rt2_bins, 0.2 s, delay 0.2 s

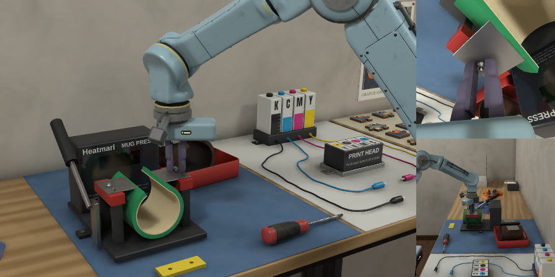R 476 330 127, 0 0 -100, 49 87 0, 10. Camera -409 760 497, 83 -47 -31, -49 -87 0

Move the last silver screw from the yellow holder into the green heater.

0 128 126 128 128 128 37 254
